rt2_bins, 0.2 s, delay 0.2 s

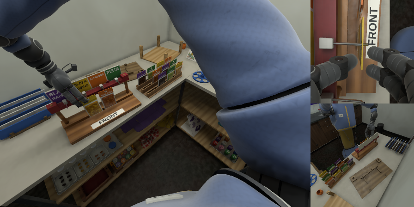R 658 178 192, 1 -23 -97, -94 -34 7, 13, tips 0 -19 176, 15 17 178, -15 17 178. Base. Camera 132 -26 634, 64 -22 -73, -32 -95 0

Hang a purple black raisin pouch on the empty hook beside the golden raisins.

0 129 126 143 128 128 128 232 128 128 128 128 128 128 128 128 128 128 128 128
